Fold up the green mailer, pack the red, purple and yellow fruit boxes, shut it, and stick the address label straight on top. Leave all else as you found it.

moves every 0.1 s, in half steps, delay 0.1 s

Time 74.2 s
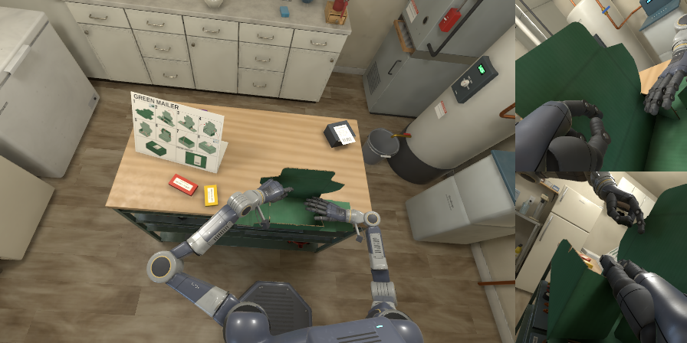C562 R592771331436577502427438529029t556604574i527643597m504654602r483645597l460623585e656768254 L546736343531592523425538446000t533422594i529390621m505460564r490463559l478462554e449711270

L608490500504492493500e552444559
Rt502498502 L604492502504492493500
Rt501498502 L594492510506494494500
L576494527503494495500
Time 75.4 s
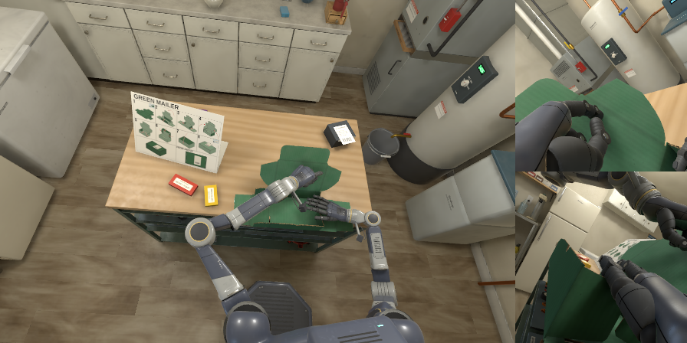C562 R593770332436577503427438530031t558603575i527643597m504654602r483645597l457626581e656768253 L577737363535589529432546443000t533422594i530390621m505460564r490463559l478462554e473705295

Rl500488513 L497482436
Rt500499501l499489511 L487484429i498500500
Rt501499501 L456492447496502502500
Rt501499501 L426502470495506504500i500501500e442490449
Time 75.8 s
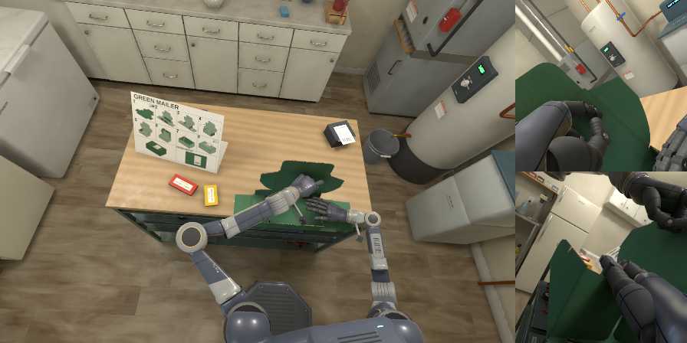C562 R593771332436577502427438529029t555604574i527643597m504654602r483645597l462622586e656768253 L575733349535589530432546443000t533422594i528390621m505460564r490463559l478462554e468700291

L405508487496506507500e437512443
L397510491494508508500i501500500e440540443
Rt501498502l495492507 L396512493494508506500e446552440
Rl495493506 L396512493496508507500e454550440
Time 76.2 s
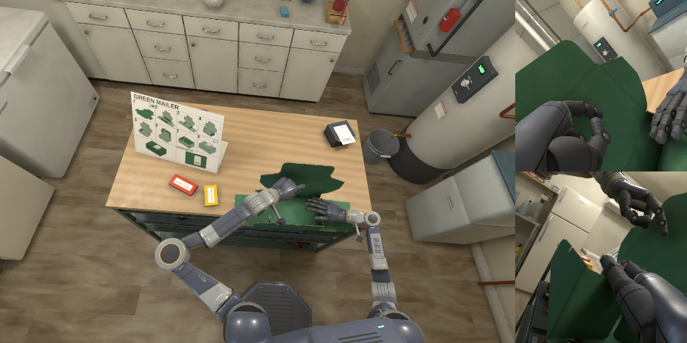C562 R593771332436577502427438529029t556604574i527643597m504654602r483645597l462621587e656767253 L554735346532591525427541445000t533422594i528390621m505460564r490463559l478462554e455703279

L397512496496508507500e465550445
Rt502498502 L397510496494508508500e471540449
Rt501499502l494493506 L397512496494508508500e478534454
L398512494494508506500e483526460
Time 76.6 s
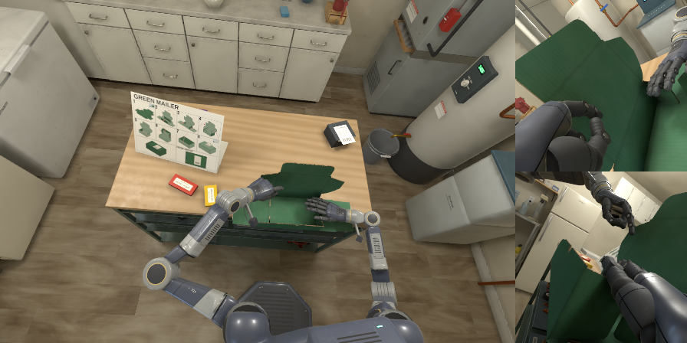C562 R592771332436577502427438529029t554604574i527643597m504654602r483645597l462622586e656768253 L528738344529594520422535449000t533422594i528390621m505460564r490463559l478462554e445716263

Rt503498502l494493506 L398512494494508506500e486516464
L405520499494510508500e491514474
Rt504497501 L421540510493514510500e501516496
Rl495494505 L439562519494516513500e511518519
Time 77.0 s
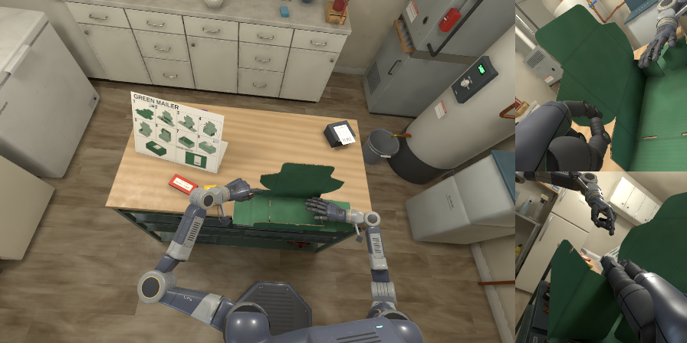C562 R592771331436577502427438529029t554604575i527643597m504654602r483645597l461622586e656768253 L508741343526595515417530453000t533422594i528390621m505460564r490463559l478462554e443719257

L453580527494520513500e518522531
Rt505497502l495495505 L466578525495518511500e518516534
Rt506497501 L484546516497510508500e513512523
Rt506497501 Le504502508
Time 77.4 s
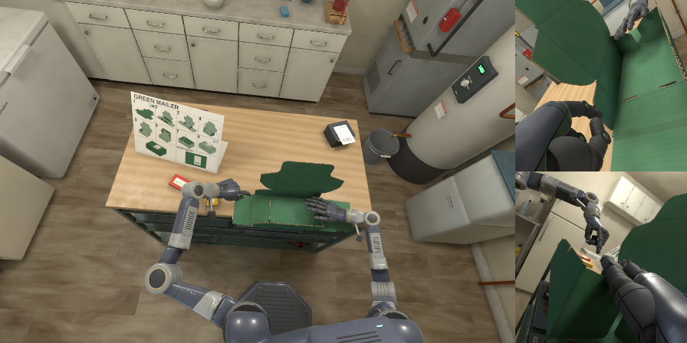C562 R592771332436577502427439530030t556604574i527643597m504654602r483645597l461623584e656768254 L498757347520598508410522463000t533422594i528390621m505460564r490463559l478462554e446723263

hold
R503524499t501498502l495492508 L503498499
Rt500498503
L502502501
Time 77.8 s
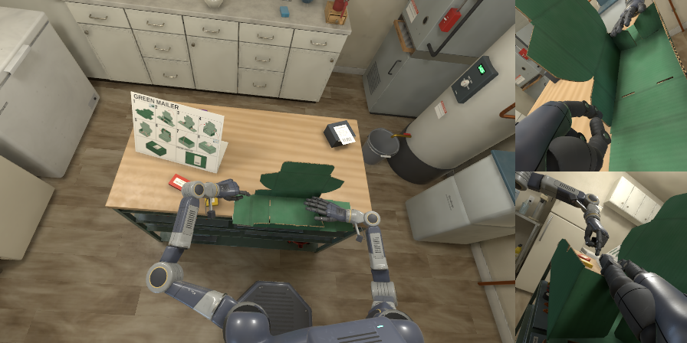C562 R592771332436577502427439530030t557604573i527643597m504654602r483645597l460624584e656768254 L498757347520598508409521464000t533422594i528390621m505460564r490463559l478462554e446723263

Rt506496502 L502526516499502502500
Rt505496502 L502558537498506503500
L517558554
Rt498499503l495492507 L534534564499500502500e540504556
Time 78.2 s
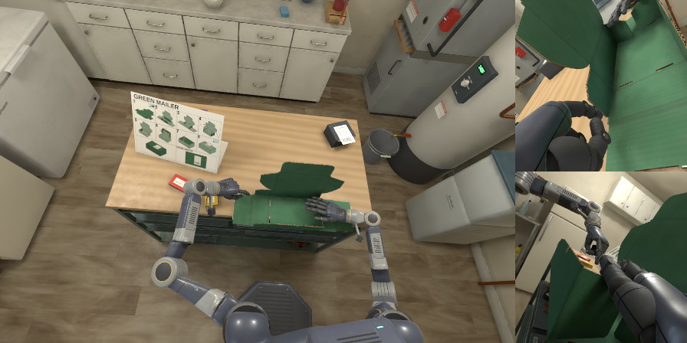C562 R592771332436577502427439530031t557603574i527643597m504654602r483645597l460623585e656768254 L498765353519598507408520466000t533422594i528390621m505460564r490463559l478462554e449726268

Rt496500504 L551512539502498501500e525496538
L559502501502498501500e504498508
Rt500499503 L547500466501498498500
Rt498499502 L526502443
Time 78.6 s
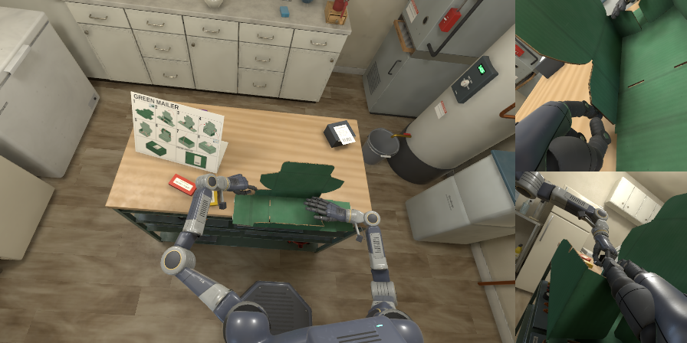C562 R593771332436577502427439529029t552604575i527643597m504654602r483645597l460622585e656768254 L509768358518598507408520465000t533422594i528390621m505460564r490463559l478462554e455726275

Rt499499502 L525504435502498497500
Rt500499501 L536504440502496497500i501500500
Rl495493507 L549502449499492497500e481504463
L559500455498486499500i502500500e485492476
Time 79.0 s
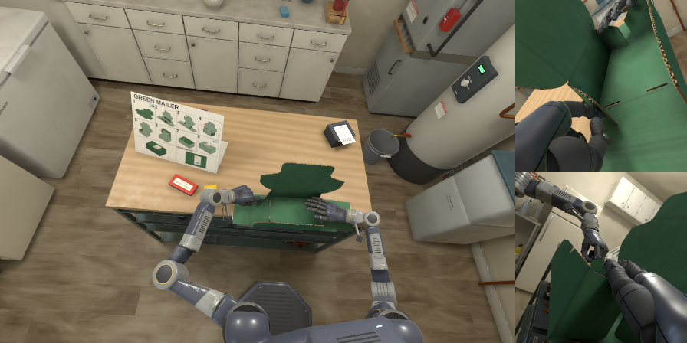C562 R592771331436577502427439529028t549605575i527643597m504654602r483645597l460622585e656768253 L515769345520598509410522462000t533422594i527390622m505460564r490463559l478462554e449730265

Rt502499501 L563500467499480502500e489480491
L565498478498472503500
L561498488498468503500i502498499
Rt502499500 L557498495499464502500
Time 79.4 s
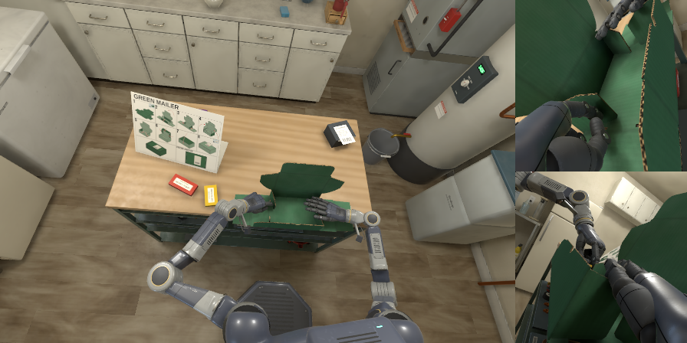C562 R592771332436577502427438529028t549605575i527643597m504654602r483645597l460624584e656768253 L528769339517598511418520446000t533422594i529392622m505460564r490463559l478462554e447726263

L549498502499462502500
L546498507500464500500i501498499
Rt502499501 L543498512500466500500
L537498517500466500500i500498499
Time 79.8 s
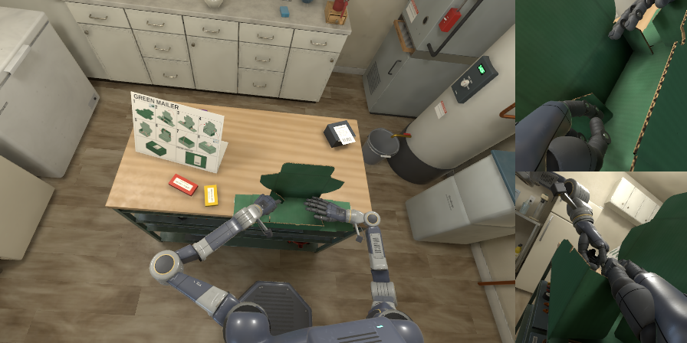C562 R592771332436577502427438529028t549606574i527643597m504654602r483645597l460624584e656768253 L538769339512598514435519426000t533422594i530391621m505460564r490463559l478462554e449716270

L525498517501474498500
L514500512501484498500
L506500506500494500500
L499500502i499498500
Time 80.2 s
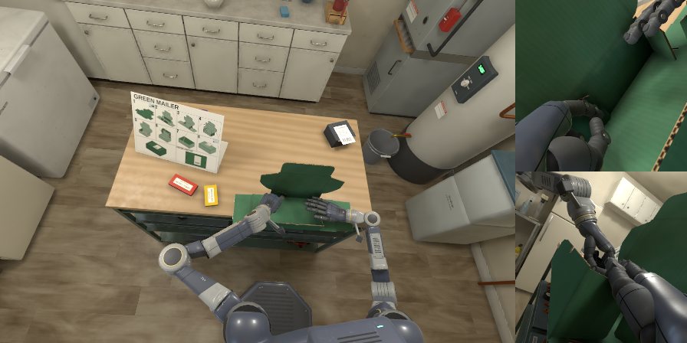C562 R593771332436577502427438529028t549606574i527643597m504654602r483645597l460624584e656768253 L543768342511598517448520417000t533422594i530391621m505460564r490463559l478462554e453720276

Rl496492508 L487502494499514502500
L473502487500528500500
Rl496492508 L462502484500536500500
L459502489500538500500i499499499
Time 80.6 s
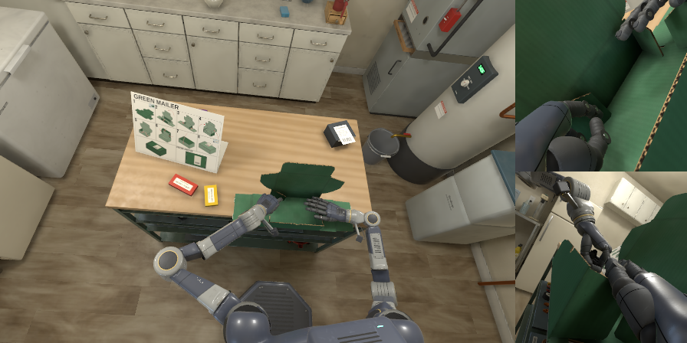C562 R593771332436577502427438529028t549606574i527643597m504654602r483645597l460624584e656768253 L539769340512598515437519425000t533422594i529389621m505460564r490463559l478462554e451717273

L457500495500536500500
L457500500501536498500
L450502507502538497500i500501500
L441504513502536497500i500501501
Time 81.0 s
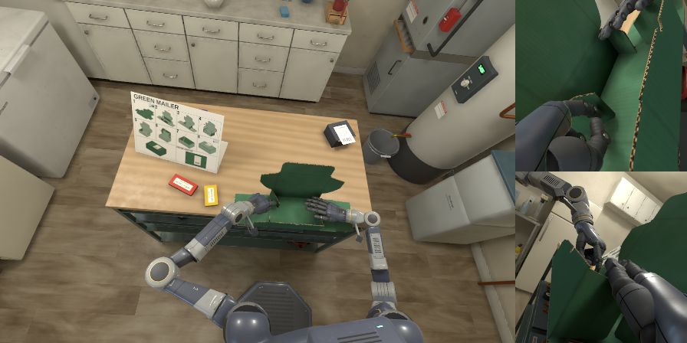C562 R593771332436577502427438529028t549606574i527643597m504654602r483645597l460624584e656768253 L529769339517598512419520445000t533422594i528388620m505460564r490463559l478462554e446718265

L434502509502530497500e499534483
Rl496491508 L428500500501522498500
L425498476
Rl496491508 L425496447499500502500
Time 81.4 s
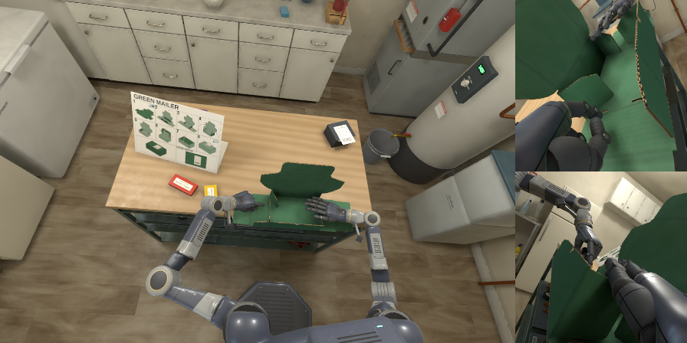C562 R593771332436577502427438529028t549606574i527643597m504654602r483645597l460623585e656768253 L513769339521597509410523463000t533422594i528389621m505460564r490463559l478462554e446727260

Rl495491508 L447494453e480494441
L480498479499498502500e491490477
Rl496492507
hold
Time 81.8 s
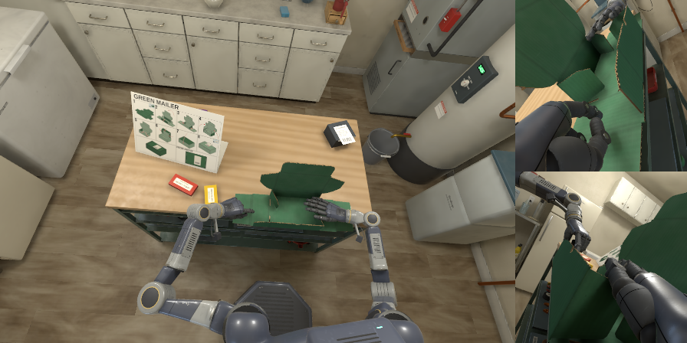C562 R592771331436577502427438529028t549606574i527643597m504654602r483645597l460622586e656768253 L504768331521597509411523461000t533422594i528390621m505460564r490463559l478462554e442728248

L503500502499500502500
L501500498
Rl497493507 L487498472499496502500
L470498437499490502500
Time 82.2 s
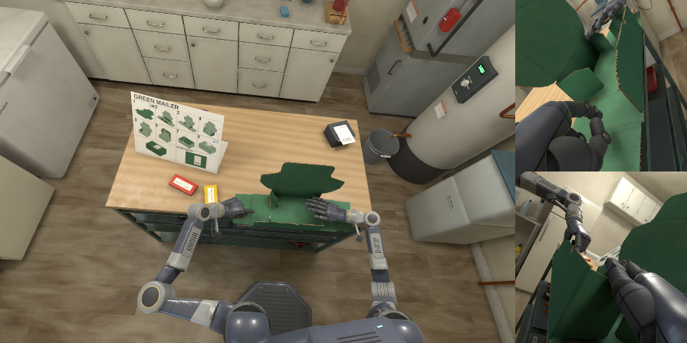C562 R592771332436577502427438529028t549606574i527643597m504654602r483645597l460621586e656768253 L504768331520598509411522461000t533422594i528390621m505460564r490463559l478462554e442727249

L472500412499482502500e485496389
L492502401498476503500e492486379
Rl496492507 L527502427498480503500
L557500468
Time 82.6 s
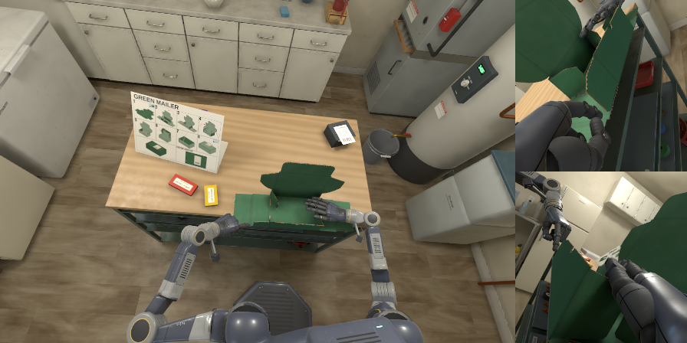C562 R592771332436577502427438529028t549606574i527643597m504654602r483645597l461622586e656768253 L500768312517598511417520448000t533422594i528390621m505460564r490463559l478462554e440726227

L555500515498502499500
Rl497492508 L534500549500506500500
L523500566500510500500e502496583
Rl497492508 L525498567500514500500
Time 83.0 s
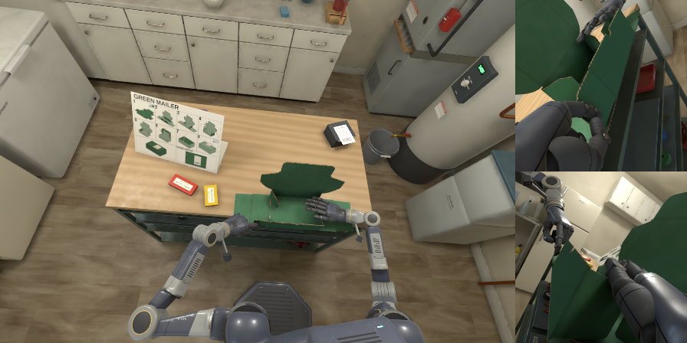C562 R593771332436577502427438529028t549606574i527643597m504654602r483645597l460622585e656768254 L509768316517598510416519449000t533422594i529390622m505460564r490463559l478462554e439726232

Rl497493507 L535498562500514500500i500499499
L548498554500512500500
L559496537501510503500e517486572
L566494520499506504500
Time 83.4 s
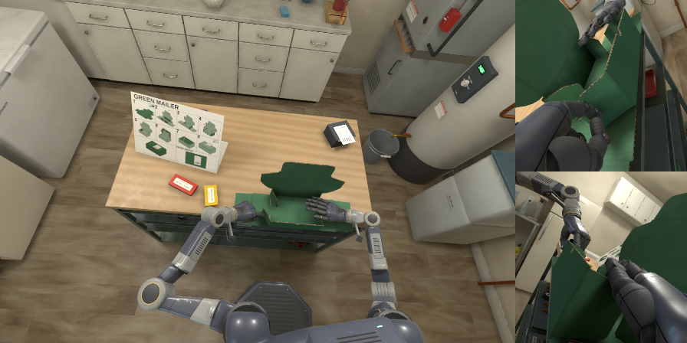C562 R593771332436577502427438529028t549606574i527643597m504654602r483645597l460623585e656768253 L517768329517598508411519458000t533422594i529392622m505460564r490463559l478462554e442726250

L563488506496510509500
L557482497493518517500i501497499
L547482495494524523500i501497499
L538484494496528521500i501497499e534452564
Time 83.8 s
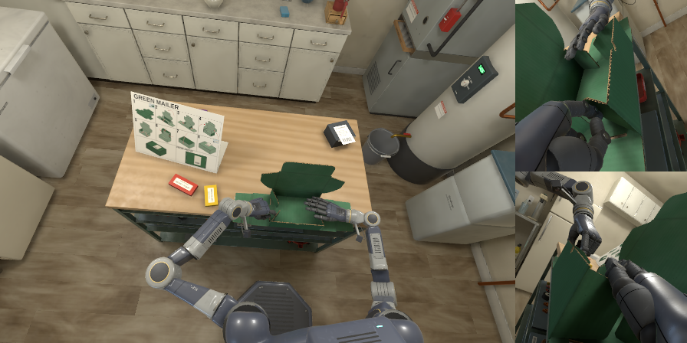C562 R593771332436577502427438530028t549606574i527643597m504654602r483645597l460623585e656768253 L530765330508600503406509468000t533422594i528391621m505460564r490463559l478462554e446719265

L531486494495530518500
L526488493495532518500
L523490491499532516500
L519494489500532514500
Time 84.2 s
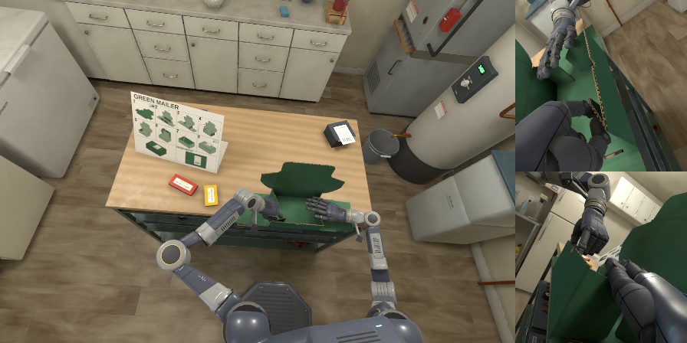C562 R593771332436577502427438530028t549606574i527643597m504654602r483645597l460623585e656769254 L535762328494600499401494490000t533422594i529389621m505460564r490463559l478462554e454711278

L514496490499522509500
L508498496i500501501
L501500498500498500500
L497502501499492497500t500499499i500502500
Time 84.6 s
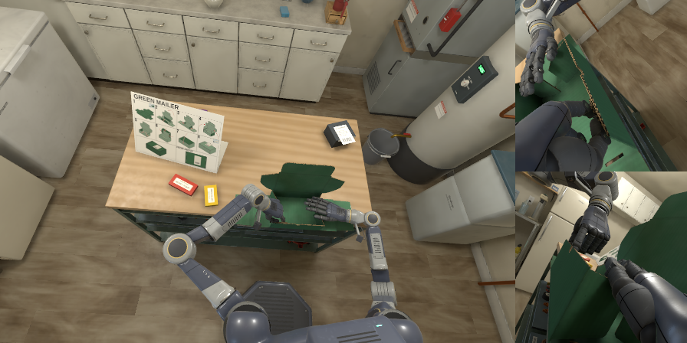C562 R593771332436577502427438530028t550606574i527643597m504654602r483645597l460623585e656769254 L537761327489599500401489503000t533422595i529389621m505460564r490463559l478462554e458709283

Rt501499502 L491504503500482493500e481502482
L486506507502472489500
L479508510503466485500
L476510508502466482500i501501501
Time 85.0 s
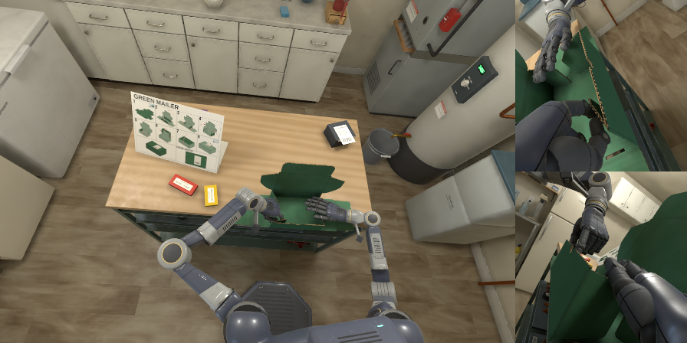C562 R593771332436577502427438529028t550606574i527643597m504654602r483645597l460623585e656768253 L535762328495600500401495486000t533422594i528391621m505460564r490463559l478462554e455709279

Rl496492508 L473514508506470480500
L470518509507472478500i501500501e465538438
Rt502498501 L461518508507478478500i500499500e472542438
L453516505507484483500e476546436
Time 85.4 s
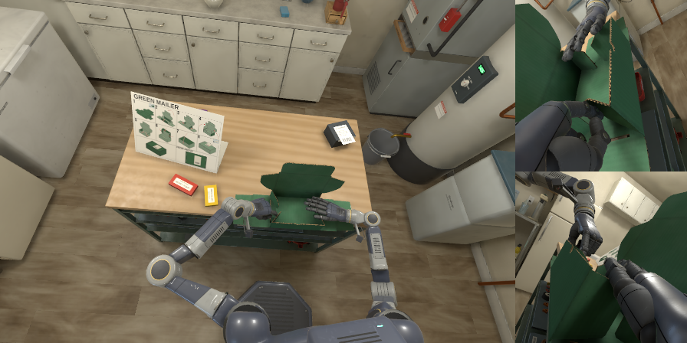C562 R593771332436577502427438529028t550606575i527643597m504654602r483645597l460624584e656768253 L529766330510599504407511464000t533422594i529391622m505460564r490463559l478462554e447717267

Rt504498501 L442512504505488489500e483538443
Rt503498501 L431506502502492494500e483522446
Rt502499501 L448504499
L479502498
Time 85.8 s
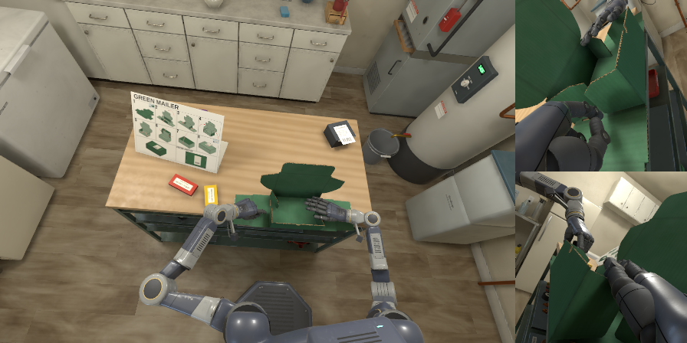C562 R593771332436577502427438530028t550605574i527643597m504654602r483645597l460623585e656768253 L516768330517598508412519457000t533422594i529390622m505460564r490463559l478462554e443725254

Rt501499501l497491508 L500500500500500500500
hold
Rl497491508
Rt501499502l496492508 L500500500
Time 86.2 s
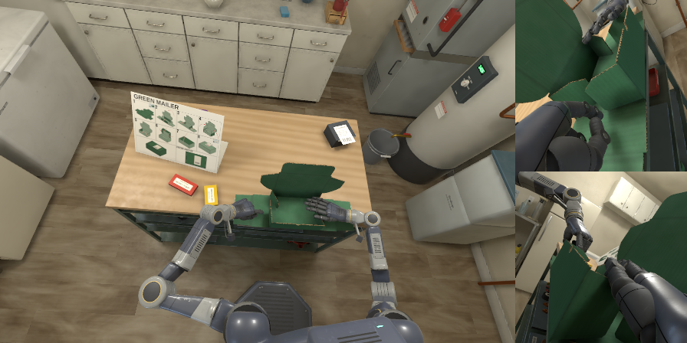C562 R593771332436577502427438530028t549605574i527643597m504654602r483645597l460622586e656768253 L515768330518598509412520457000t533422594i529390622m505460564r490463559l478462554e442726252

Rl496491508 L476504479503496495500
Rl497492508 L442508447507488486500
Rl497492508 L422510426511484481500e500556353
L419512424512486479500e519556354
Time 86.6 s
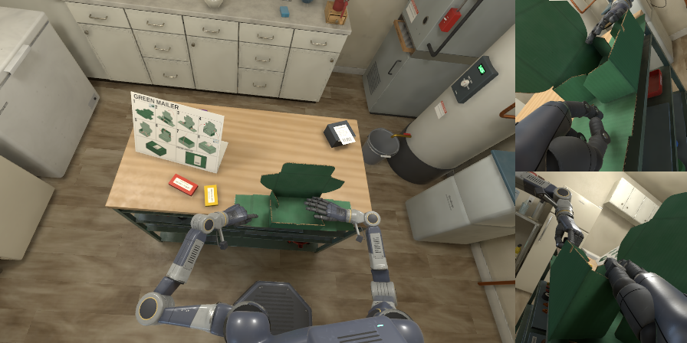C562 R593771332436577502427438529028t549606575i527643597m504654602r483645597l460622586e656768253 L506769323524596514416528453000t533422594i529390622m505460564r490463559l478462554e441730240

Rt502499501 L430522436511488481500e535558376
Rl497492508 L444534451511490481500e545558405
L467556473508494484500e544556445
Rt500499501 L488576499507498486500e533546483
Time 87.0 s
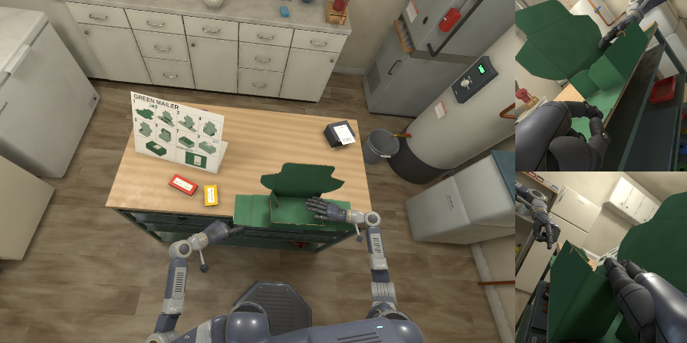C562 R593771332436577502427438530028t550605575i527643597m504654602r483645597l460623585e656768253 L492774310536590526426544449000t533422594i529390622m505460564r490463559l478462554e448743213

Rt501499501 L501570520507500490500e520536513
Rt503498500 L505548535506500492500e510528531
L505522542504500493500
Rt503499501 L503500545502500497500
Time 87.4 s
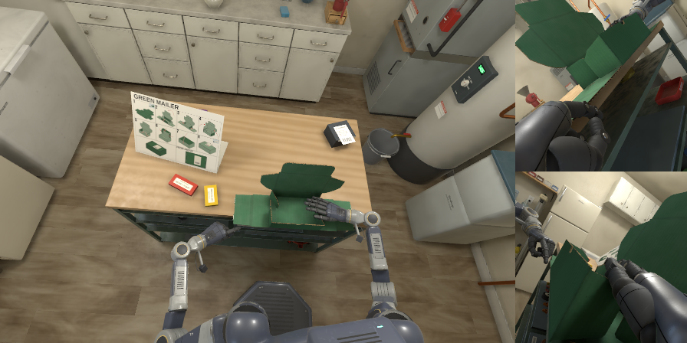C562 R593771332436577502427438530028t550605574i527643597m504654602r483645597l460623585e656768253 L492787315544585530430553452000t533422594i529390622m505460564r490463559l478462554e454752213

L503466536501504498500
Rt501499501 L502432518501508498500e472468527
Rt499499501 L509416511501514498500i500499499e468460529
L520414513502520497500e473464540
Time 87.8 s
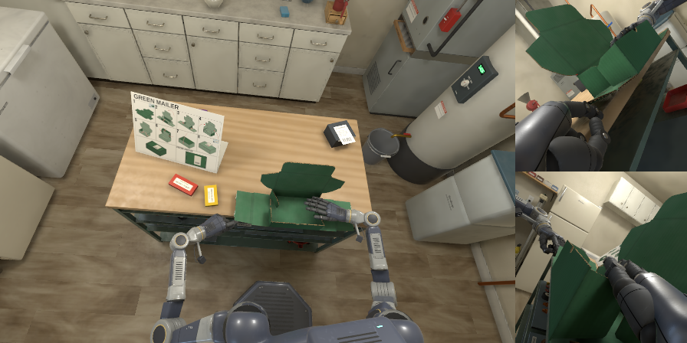C562 R593771332436577502427438530028t550606574i527643597m504654602r483645597l460623585e656768253 L493777321546584529429555456000t533422594i529391622m505460564r490463559l478462554e450750221

L533420519501520498500i499499499e477464552
L542426523500520500500e478460558
Rt501499502 L544442524508516503500
Rl498491508 L537460524521512502500
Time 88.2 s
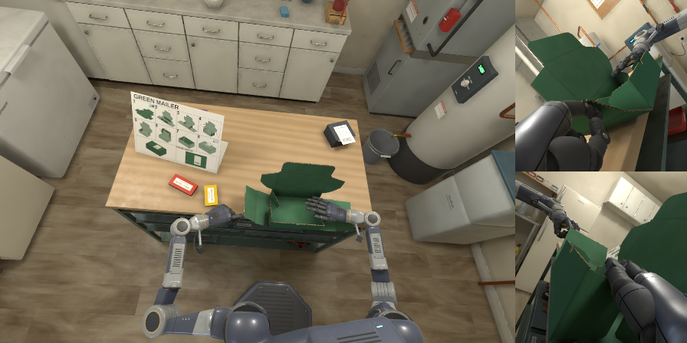C562 R593771332436577502427438530028t549606574i527643597m504654602r483645597l460623585e656768253 L500760325551583523423556468000t533422594i528391621m505460564r490463559l478462554e445742232

L529474522529508500500
Rt501499501 L524482521533506498500
Rt502499501l497491508 L526486522536504497500e517532507
L526488522538504497500e520532506
